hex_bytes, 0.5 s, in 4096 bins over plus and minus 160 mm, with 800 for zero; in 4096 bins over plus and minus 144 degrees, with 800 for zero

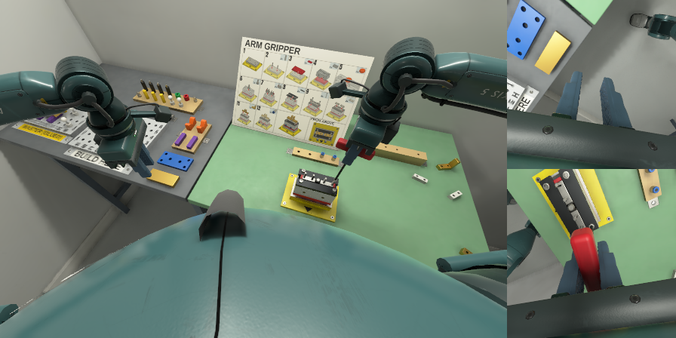R 223 362 292, 0 100 1, 51 0 86, 17. L -249 379 273, 0 100 0, 11 0 -99, 24. Base. Head -6 55. Camera 561, 0 82 58, 100 0 0

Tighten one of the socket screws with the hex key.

8018058037FA801B80FFF800800800800800800C7F800800800800800
